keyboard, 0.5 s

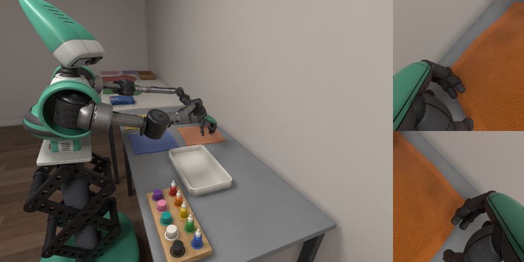R 89 556 1159, -1 100 -1, 85 1 53, 38, tips 15 20 124, 24 73 125, 6 74 125, -10 40 66, -21 39 59. L 18 570 1370, 0 100 -1, -99 0 -13, 38, tips 15 -21 124, 24 -75 125, 6 -74 126, -10 -40 66, -21 -39 59. Base. Camera 1446, 2 43 90, 100 -5 0

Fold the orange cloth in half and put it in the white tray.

R> d2 f40 w10 x1 L> d5 f21 w2 x2 thumb 0 -3 0 index -1 2 0 middle 0 2 -1
